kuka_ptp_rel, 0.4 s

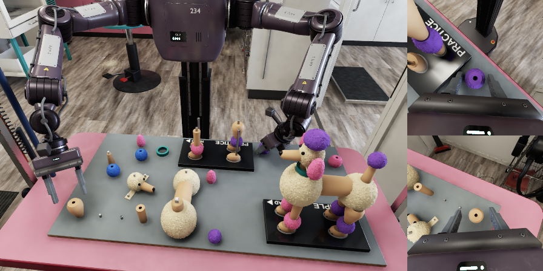R joints 96 37 -119 62 -36 15 -84, 725 -257 112, 46 26 -85, 50 -87 0, 62. L joints 96 55 -127 85 -70 34 156, 397 317 34, -39 -32 -86, -64 77 0, 56. Torso joints 763. Base. Camera 1154 152 703, -77 -7 -63, -9 100 0

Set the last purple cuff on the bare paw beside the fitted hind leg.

R: PTP_REL {A1 0.02, A2 0.04, A3 0.00, A4 0.07, A5 0.00, A6 -0.03, A7 0.01}
L: PTP_REL {A1 -0.07, A2 -0.04, A3 -0.02, A4 -0.06, A5 0.07, A6 0.03, A7 -0.02}
L: GRIP(27.3)
